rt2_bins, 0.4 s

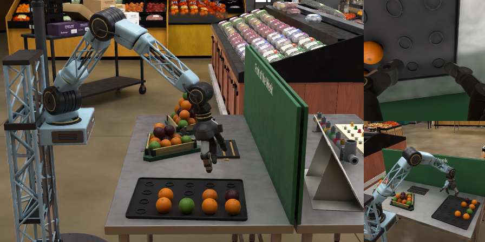R 699 -438 116, 16 -5 -99, 32 95 0, 67, tips 0 -46 176, 30 124 157, 0 44 178, -30 124 157. Base. Camera 487 -2325 845, 5 96 -28, 100 -5 -1

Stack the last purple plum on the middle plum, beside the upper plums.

0 156 62 122 126 122 90 141 128 128 128 128 128 128 128 128 128 128 128 128 128 128 128
